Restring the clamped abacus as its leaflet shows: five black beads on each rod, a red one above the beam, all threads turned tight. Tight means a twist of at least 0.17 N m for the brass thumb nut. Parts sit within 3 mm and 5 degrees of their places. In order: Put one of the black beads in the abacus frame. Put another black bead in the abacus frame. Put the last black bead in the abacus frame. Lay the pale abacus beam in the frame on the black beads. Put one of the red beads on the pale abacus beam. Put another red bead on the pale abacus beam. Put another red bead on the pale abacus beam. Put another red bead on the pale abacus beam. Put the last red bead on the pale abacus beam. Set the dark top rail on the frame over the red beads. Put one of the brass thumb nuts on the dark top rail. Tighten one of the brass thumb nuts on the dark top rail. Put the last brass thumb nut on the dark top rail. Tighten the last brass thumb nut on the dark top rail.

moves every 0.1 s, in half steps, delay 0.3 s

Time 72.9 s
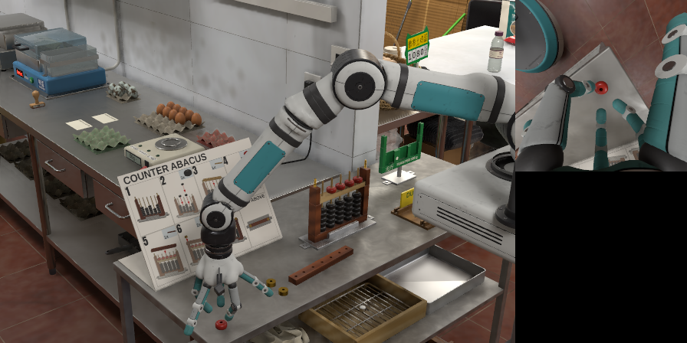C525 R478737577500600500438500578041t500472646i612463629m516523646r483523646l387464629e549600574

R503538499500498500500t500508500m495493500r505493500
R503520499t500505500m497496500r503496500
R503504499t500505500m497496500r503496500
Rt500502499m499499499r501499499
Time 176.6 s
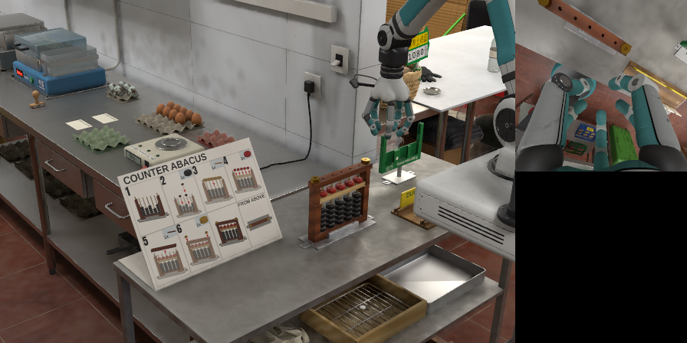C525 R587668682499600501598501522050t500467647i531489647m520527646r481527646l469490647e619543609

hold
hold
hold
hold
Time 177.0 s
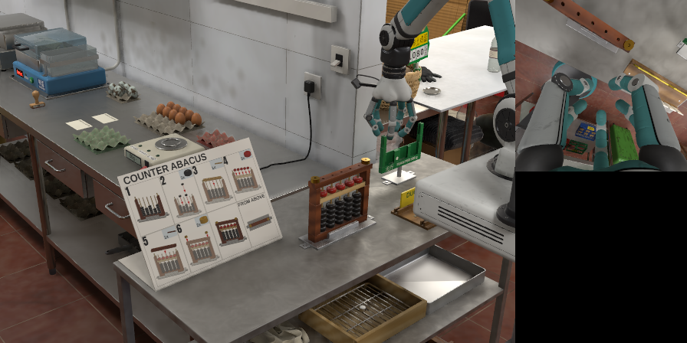C525 R588668681500600500598500522050t500467647i531489647m520527646r481527646l469490647e620542607

hold
hold
hold
hold
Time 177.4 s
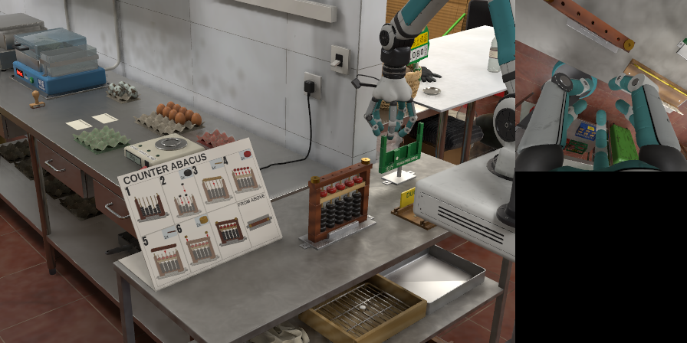C525 R588668681500600500598500522050t500467647i531489647m520527646r481527646l469490647e620542607

hold
hold
hold
hold
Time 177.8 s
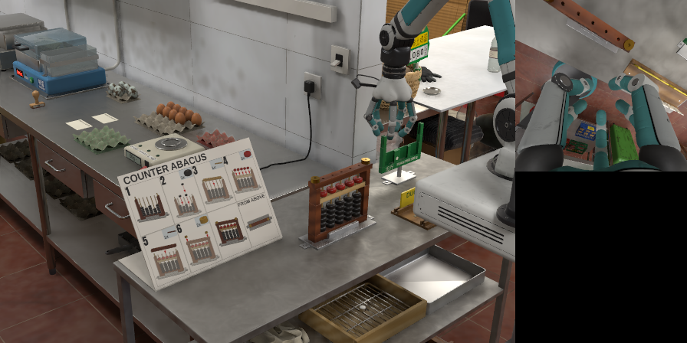C525 R588668681500600500598500522050t500467647i531489647m520527646r481527646l469490647e620542607

done
